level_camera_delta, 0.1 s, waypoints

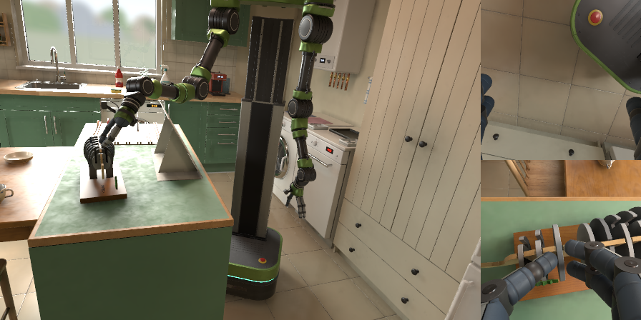R -450 357 1037, -55 82 -13, -37 -10 93, 7, tips 0 -12 145, 12 12 146, -12 12 146. L 375 798 1473, 4 100 -9, -39 10 91, 126, tips 0 75 145, 12 -74 147, -12 -74 147. Base. Camera 1427, 3 34 94, 100 -9 0

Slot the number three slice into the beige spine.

R500490500501500500509t500495500i500504500m500503500 L500500500500499500500 B500500500
